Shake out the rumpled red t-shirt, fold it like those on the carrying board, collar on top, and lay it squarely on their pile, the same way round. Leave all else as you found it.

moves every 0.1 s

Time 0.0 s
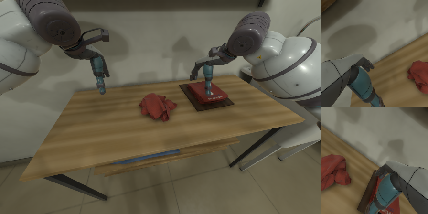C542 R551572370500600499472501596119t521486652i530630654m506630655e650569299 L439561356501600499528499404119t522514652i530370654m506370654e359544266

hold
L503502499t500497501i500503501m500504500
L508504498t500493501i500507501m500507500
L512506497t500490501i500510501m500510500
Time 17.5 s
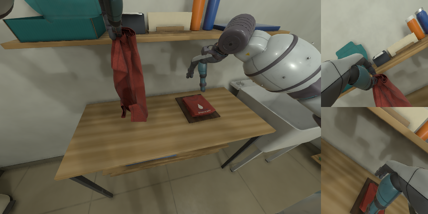C542 R548573380500600499472501596119t521486652i530630654m506630655e649565305 L469515347487586549524550417000t523435649i530416654m506444651e372504278

hold
hold
hold
hold
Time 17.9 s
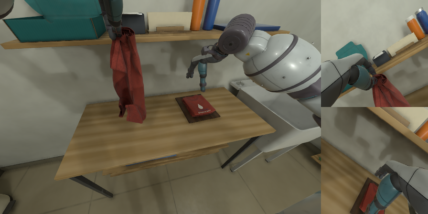C542 R548573380500600499472501596119t521486652i530630654m506630655e649565305 L469515347487586548524550417000t523435649i530416654m506444651e372504278

hold
hold
hold
hold
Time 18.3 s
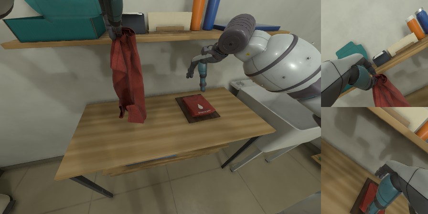C542 R548573380500600499472501596119t521486652i530630654m506630655e649565305 L469515347487586548524550417000t523435649i530416654m506444651e372504278

hold
hold
hold
hold
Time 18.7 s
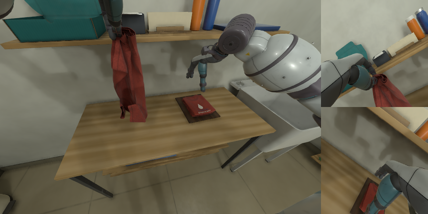C542 R548573380500600499472501596119t521486652i530630654m506630655e649565305 L469515347487586549524550417000t523435649i530416654m506444651e372504278

hold
hold
hold
hold
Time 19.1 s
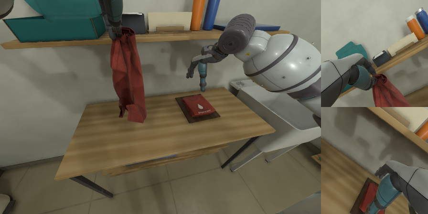C542 R548573380500600499472501596119t521486652i530630654m506630655e649565305 L469515347487586549524550417000t523435649i530416654m506444651e372504278

hold
hold
hold
hold
hold
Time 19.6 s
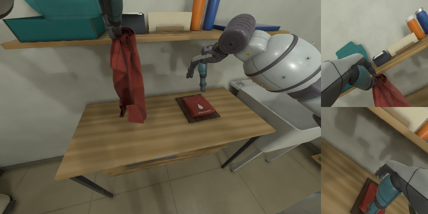C542 R548573380500600499472501596119t521486652i530630654m506630655e649565305 L469515347487586549524550417000t523435649i530416654m506444651e372504278

hold
hold
hold
hold
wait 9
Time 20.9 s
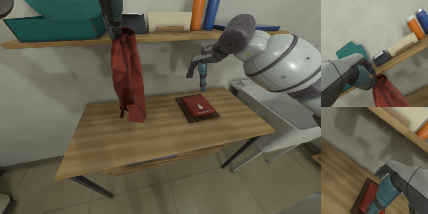C542 R548573380500600499472501596119t521486652i530630654m506630655e649565305 L469515347487586549524550417000t523435649i530416654m506444651e372504278

R497496498499500503500t500502501i500498501m500498500
R494491495498500507500t500505501i500494501m500494500
R492488494498500509500t500508501i500492501m500491500
R491488493497500510500t500510501i500491500m500490500
